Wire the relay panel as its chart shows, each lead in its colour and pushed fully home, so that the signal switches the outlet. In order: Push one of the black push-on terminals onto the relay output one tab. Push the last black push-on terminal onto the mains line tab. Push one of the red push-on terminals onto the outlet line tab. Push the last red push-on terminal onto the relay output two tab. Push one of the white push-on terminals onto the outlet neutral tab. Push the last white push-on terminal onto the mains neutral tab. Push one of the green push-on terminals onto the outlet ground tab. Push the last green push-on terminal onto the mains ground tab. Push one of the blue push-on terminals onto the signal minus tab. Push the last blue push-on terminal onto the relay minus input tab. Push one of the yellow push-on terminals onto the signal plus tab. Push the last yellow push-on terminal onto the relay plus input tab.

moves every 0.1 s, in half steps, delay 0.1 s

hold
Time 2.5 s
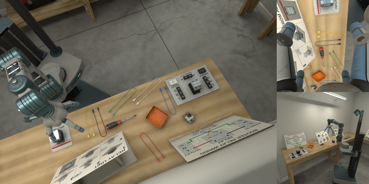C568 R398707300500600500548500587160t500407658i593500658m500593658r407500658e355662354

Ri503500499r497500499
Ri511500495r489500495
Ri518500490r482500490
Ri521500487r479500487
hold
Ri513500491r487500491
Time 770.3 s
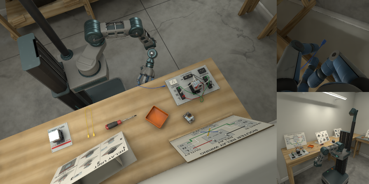C568 R486823389472550418594498467033t500474658i477500598m500526657r473500660e478734455

R495506491497496502500r507500497
R493506491497496502500r507500497
R493508491497494502500r507500497
R493508491497494500500r507500497
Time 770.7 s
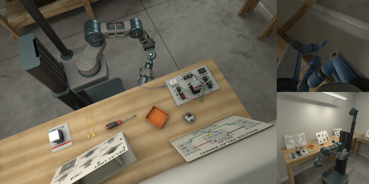C568 R485825387474548416595499469033t500474658i477500598m500526657r481500657e478736455

R493506491497496500500r507500497
R494506489497496502500r507500497
R494506489497496502500r507500497
R495506491496494501500r507500496
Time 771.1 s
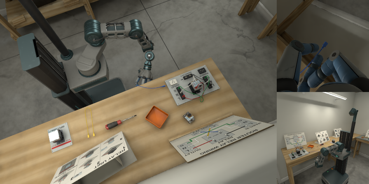C568 R484826385476546414596499473033t500474658i477500598m500526657r489500654e478738455

R494506492r507500496
R495506494498496501500r506500496
R496504495r506500496
R498502497498498501500r506500496
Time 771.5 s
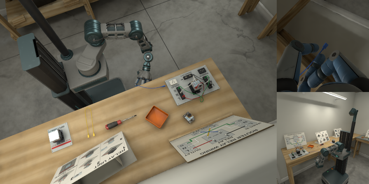C568 R483827383478544413597499476033t500474658i477500598m500526657r496500650e477740455

Rr506500496
Rr506500496
Rr506500496
Rr506500495
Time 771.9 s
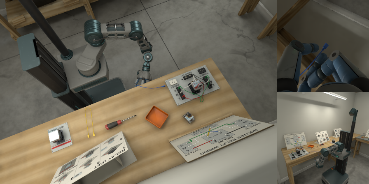C568 R482827383479543412597500476033t500474658i477500598m500526657r503500645e477740455

Rr506500495
R499500498r508500492
R499502496r507500492
R498504494
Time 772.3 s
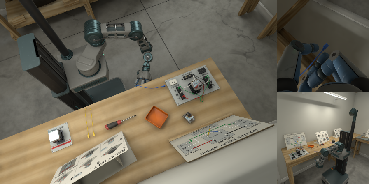C568 R482827383479543412597500476033t500474658i477500598m500526657r509500639e477740455

R498504491r504500495
R497504487503500500500
R496506485
R496506485
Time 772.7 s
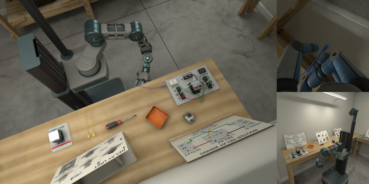C568 R482828381479544413597500476033t500474658i477500598m500526657r512500635e478740453

R497508487502500499500
R499508486
R497506487503500500500
R497504490
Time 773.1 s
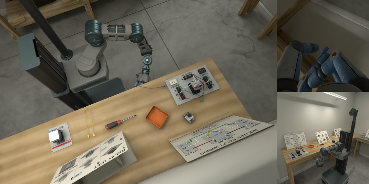C568 R481830378479545413597500476033t500474658i477500598m500526657r512500635e478741450

R498504491
hold
hold
hold
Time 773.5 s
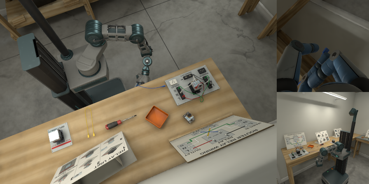C568 R481831376479546414597500476033t500474658i477500598m500526657r512500635e479741448

Rt500510500m500494501
Rt500509502m500492500
Rt500509501m500491499
Rt500510499m500489497
Rm500489496
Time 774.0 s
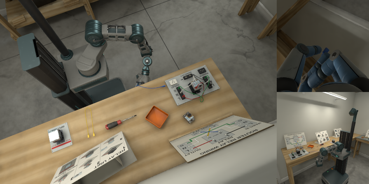C568 R481831377479546414597500476016t500483659i477500598m500518657r512500635e479741449

Rm500489496
Rm500489496
Rt500503499m500489495
Rt500505498m500488494
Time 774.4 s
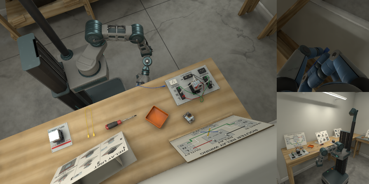C568 R481831377479546414597500476002t500488658i477500598m500509655r512500635e479741449

Rt500507497
Rt500510495
Rt500512494
Rt500514492
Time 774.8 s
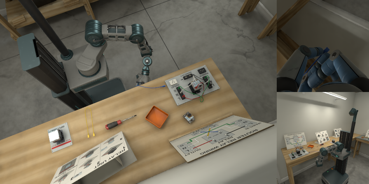C568 R481831377479546414597500476000t500488659i477500598m500508654r512500635e479741449

R500496503501502502500
R501492507505506503500
R501484514509510505500
R501474524515516509500
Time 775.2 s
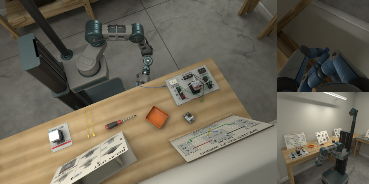C568 R481830378475547415596502473000t500490657i477500598m500510655r512500635e479740448

R501468533519522511500
R502464534520524512500e511456491
R500458536521520514500e503456495
R496450534520512512500
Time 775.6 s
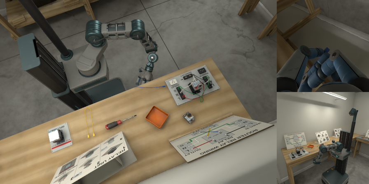C568 R481823385460555427591514461000t500490657i477500598m500510655r512500635e481730448

R493442533521500507500
R489436532521488504500
R485430530521480501500
R484428528520478499500
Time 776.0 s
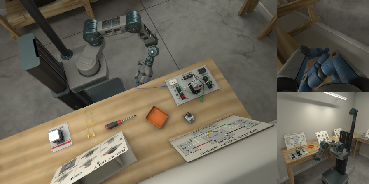C568 R479811392460564434591523467000t500490657i477500598m500510655r512500635e477715448

R486428527519478498500
R487426526518476496500
R487422518513476494500e417416505
R489418512511478494500e414422502
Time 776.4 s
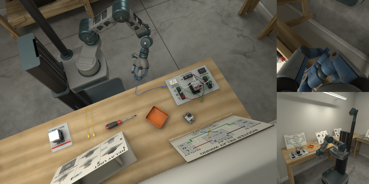C568 R476795397473573437596524487000t500491657i477500598m500510655r512500635e462693450

R492418506509480493500e413428497
R494416502508480491500e409434495
R493416501507480492500
R491414502507480492500
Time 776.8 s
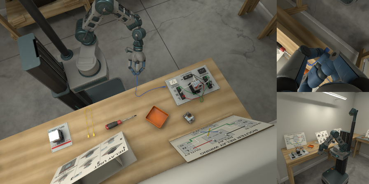C568 R475778399488579439598518504000t500491657i477500598m500510655r512500635e442677450

R493416501504480492500
R493418501504482492500
R496420501502486493500
R498420501499490493500
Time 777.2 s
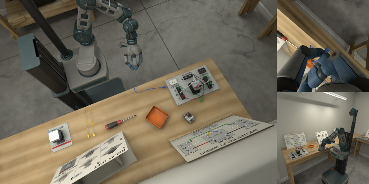C568 R474760399502581442598511519000t500491657i477500598m500510655r512500635e422667449

R497422500498492494500
R497424500499492496500
R499424498499492496500
R500424500498494494500
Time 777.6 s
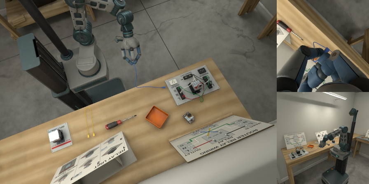C568 R473744399509581442596507526000t500491657i477500598m500510655r512500635e409662449

R498426501498494494500
R500428500499494496500
R499442498499496496500
R500460500498496497500
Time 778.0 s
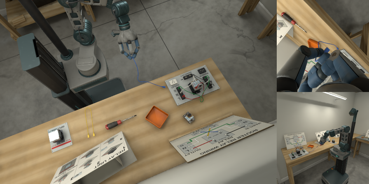C568 R473728399516580442595503530000t500491657i477500598m500510655r512500635e401661449

R500476500499498498500
hold
hold
hold
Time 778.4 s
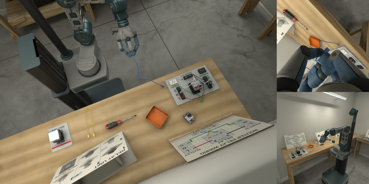C568 R473724399517579442595502531000t500491657i477500598m500510655r512500635e398661449

hold
hold
hold
hold
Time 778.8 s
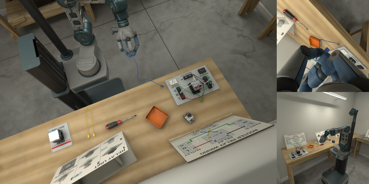C568 R473724399517579442595502531000t500491657i477500598m500510655r512500635e399661449

hold
hold
hold
hold
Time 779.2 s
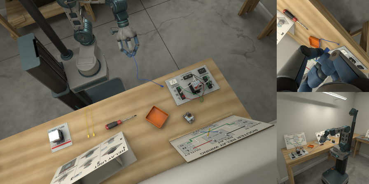C568 R473724399517579442595502531000t500491657i477500598m500510655r512500635e399661449

hold
hold
hold
hold
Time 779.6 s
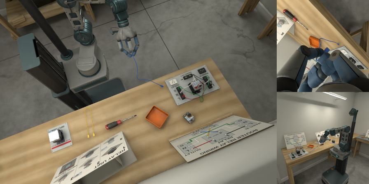C568 R473724399517579442595502531000t500491657i477500598m500510655r512500635e399661449

hold
hold
hold
hold
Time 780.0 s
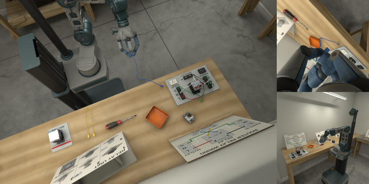C568 R473724399517579442595502531000t500491657i477500598m500510655r512500635e399661449

hold
hold
R498496504498498497500
R496490508495498491500
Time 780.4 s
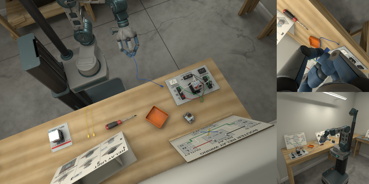C568 R473724399518579441595502531000t500491657i477500598m500510655r512500635e399661449

R492484516489496483500
R490480523484494477500
R488476530483494475500
R489478532484494477500
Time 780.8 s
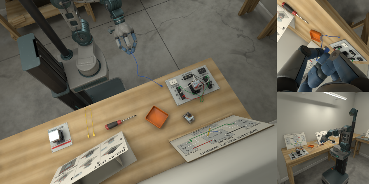C568 R472720403530571436593493535000t500491657i477500598m500510655r512500635e391661448

R496486534485498481500
R503492536489502486500
R506496536491504492500
R506500533493504495500
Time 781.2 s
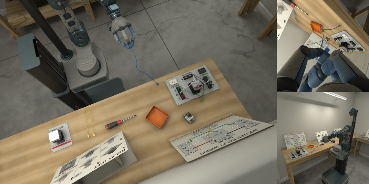C568 R472717410539560430592484537000t500491657i477500598m500510655r512500635e386661447

R504500525
R504500515499502498500
R502500506499502498500
hold
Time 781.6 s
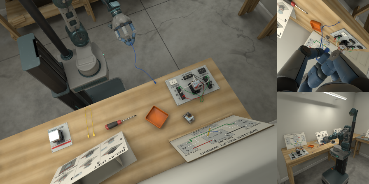C568 R473717415538558428592483536000t500491657i477500598m500510655r512500635e390661449

hold
hold
hold
hold
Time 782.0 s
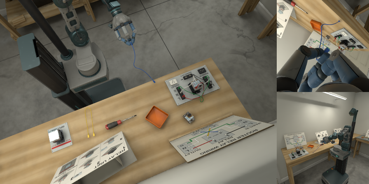C568 R473717415538557428592483535000t500491657i477500598m500510655r512500635e390661449

hold
R500500500
R500496503
R499492506
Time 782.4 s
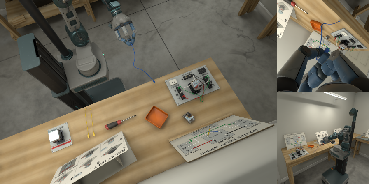C568 R473717415538557428592483535000t500491657i477500598m500510655r512500635e390661449

R499484508
R499478511
R502480512
R506486511500500503500
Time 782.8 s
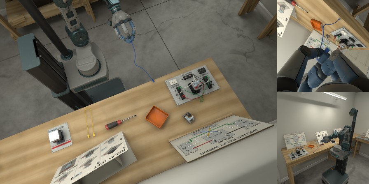C568 R472713417539557428592483535000t500491657i477500598m500510655r512500635e390661450

R515500509499502506500
R523512507
R528524503498502504500
R530536499498502504500
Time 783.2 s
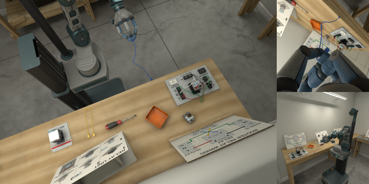C568 R476714419536558427593486535000t500491657i477500598m500510655r512500635e395662452

R532546495498502504500
R533554494499502506500
R533556494499502506500
R535556493498502504500e548518518
